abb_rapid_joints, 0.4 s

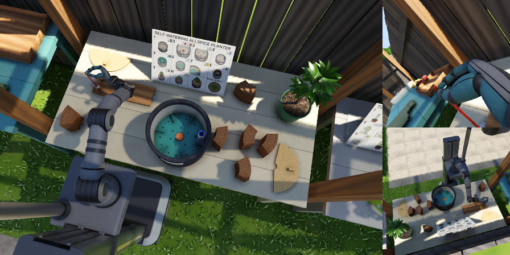R joints -8 73 -4 67 112 77 -52, 580 263 199, -34 94 0, 94 34 0, 0, tips 13 34 103, 18 46 105, 3 45 104. Torso joints 577. Base. Camera 87 -384 1395, 27 7 -96, 24 -97 0
MoveAbsJ [-8.5,73.0,-4.1,66.9,111.6,77.3,-51.6], vmax, fine, tool0;
g_MoveTo 0.0;
Set_thumb [12.6,34.5,103.4];
Set_index [17.6,46.0,104.5];
Set_middle [2.9,45.3,104.4];
Set_torso [577.0];
Set_base [0.0,0.0,0.0];

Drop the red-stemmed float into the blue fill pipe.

g_MoveTo 21.9;
Set_thumb [12.3,21.6,104.5];
Set_index [17.8,56.9,105.0];
Set_middle [3.9,56.3,105.4];
Set_base [0.2,0.2,0.0];
